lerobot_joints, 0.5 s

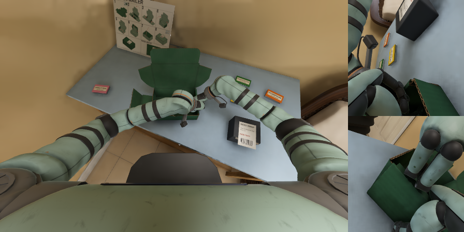R joints 41 41 -44 91 103 -76 -33, 447 -121 764, -1 0 -100, -2 100 0, 9, tips 13 30 104, 17 50 104, 4 52 104. L joints 49 13 -59 101 49 -83 23, 408 -104 813, 29 10 -95, -26 97 2, 7, tips 13 -5 104, 15 -23 76, 4 -28 75. Torso joints 236. Base. Head 0 57. Camera 125 -1 1339, 42 0 -91, 0 -100 0
{"right_j1.pos": 41.0, "right_j2.pos": 41.2, "right_j3.pos": -44.2, "right_j4.pos": 90.8, "right_j5.pos": 103.2, "right_j6.pos": -76.3, "right_j7.pos": -33.2, "right_grip.pos": 11, "right_thumb_x.pos": 13.1, "right_thumb_y.pos": 29.6, "right_thumb_z.pos": 103.7, "right_index_x.pos": 17.4, "right_index_y.pos": 49.9, "right_index_z.pos": 104.3, "right_middle_x.pos": 3.6, "right_middle_y.pos": 52.0, "right_middle_z.pos": 104.4, "left_j1.pos": 48.8, "left_j2.pos": 13.0, "left_j3.pos": -59.1, "left_j4.pos": 101.0, "left_j5.pos": 48.7, "left_j6.pos": -82.6, "left_j7.pos": 22.9, "left_grip.pos": 9, "left_thumb_x.pos": 12.8, "left_thumb_y.pos": -5.4, "left_thumb_z.pos": 104.3, "left_index_x.pos": 15.5, "left_index_y.pos": -23.2, "left_index_z.pos": 76.1, "left_middle_x.pos": 4.4, "left_middle_y.pos": -27.7, "left_middle_z.pos": 75.0, "t1.pos": 236.5, "forward.pos": 0.0, "left.pos": 0.0, "turn_left.pos": 0.0, "pan.pos": 0.0, "tilt.pos": 57.3}

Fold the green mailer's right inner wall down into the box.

{"right_j1.pos": 41.1, "right_j2.pos": 40.9, "right_j3.pos": -44.2, "right_j4.pos": 90.0, "right_j5.pos": 103.3, "right_j6.pos": -76.4, "right_j7.pos": -33.6, "right_grip.pos": 9, "right_thumb_x.pos": 13.1, "right_thumb_y.pos": 31.6, "right_thumb_z.pos": 102.7, "right_index_x.pos": 17.2, "right_index_y.pos": 50.8, "right_index_z.pos": 105.3, "right_middle_x.pos": 3.6, "right_middle_y.pos": 51.8, "right_middle_z.pos": 103.7, "left_j1.pos": 48.5, "left_j2.pos": 13.0, "left_j3.pos": -59.8, "left_j4.pos": 99.8, "left_j5.pos": 47.9, "left_j6.pos": -81.8, "left_j7.pos": 22.2, "left_grip.pos": 16, "left_thumb_x.pos": 12.7, "left_thumb_y.pos": -5.3, "left_thumb_z.pos": 104.3, "left_index_x.pos": 16.8, "left_index_y.pos": -34.5, "left_index_z.pos": 78.0, "left_middle_x.pos": 4.4, "left_middle_y.pos": -27.6, "left_middle_z.pos": 75.0, "t1.pos": 235.8, "forward.pos": 0.0, "left.pos": 0.0, "turn_left.pos": 0.0, "pan.pos": 0.0, "tilt.pos": 57.3}
